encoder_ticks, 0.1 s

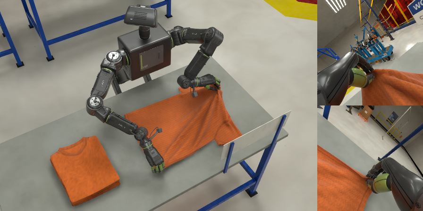R joints 81 48 -96 82 47 -37 53, 651 -269 32, 21 2 -98, 97 9 21, 0, tips 16 44 122, 20 57 126, 4 56 125, -12 51 122, -28 53 109. L joints 123 13 -135 116 -94 115 -19, 429 248 175, 15 56 -82, -21 -79 -58, 0, tips 16 -44 122, 21 -59 125, 4 -59 125, -13 -55 122, -28 -57 109. Torso joints 354. Base. Camera 1496 -744 1721, -56 31 -77, 50 86 -1
2967,2597,955,2985,2583,1624,2646,0,16,44,122,20,57,126,4,56,125,-12,51,122,-28,53,109,3449,2192,516,3366,978,3359,1835,0,16,-44,122,21,-59,125,4,-59,125,-13,-55,122,-28,-57,109,354,0,0,2048

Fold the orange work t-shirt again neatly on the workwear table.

2967,2597,955,2985,2583,1623,2646,0,18,59,115,20,44,121,4,51,123,-12,52,122,-28,54,109,3440,2197,510,3369,969,3351,1838,0,16,-54,118,21,-52,123,4,-56,123,-13,-55,121,-28,-57,109,354,0,0,2048
